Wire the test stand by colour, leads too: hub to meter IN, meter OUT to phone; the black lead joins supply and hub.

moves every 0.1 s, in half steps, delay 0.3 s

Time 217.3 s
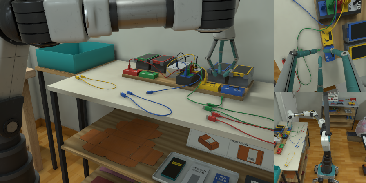C521 R584574488505599510597492522025t500481699i516509700m484509699e541505396

R515542485492562506500
R507540492493546504500
R502528495496528502500
hold
hold
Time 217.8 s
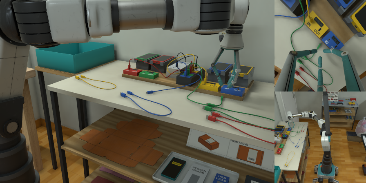C521 R590584482500600500593500463025t500481699i516509700m484509699e540508403

hold
hold
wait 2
R495502503500520500500
R491508505500542500500
R489514508499566498500
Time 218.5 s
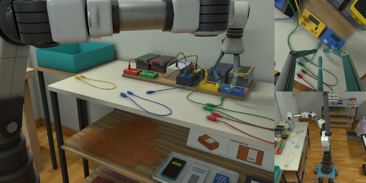C521 R590586482500600500591500458025t500481699i516509700m484509699e540509404

R487518509499580498500e497508511
R485520510502586499500e498506510
R485520510502586499500e498506510
R487518509500576500500
R489518508500564500500
